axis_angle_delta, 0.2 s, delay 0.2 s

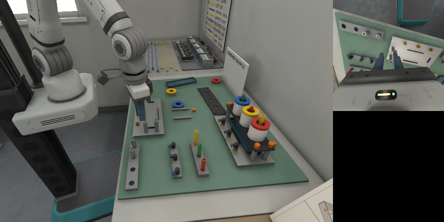R 325 -342 947, 0 0 -100, -7 100 0, 26. Base. Camera 260 -814 1302, 25 76 -59, 94 -33 -3

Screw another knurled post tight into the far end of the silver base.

position: -1.6 -2.3 -0.2; rotation: 0.00 0.00 1.00 46.4
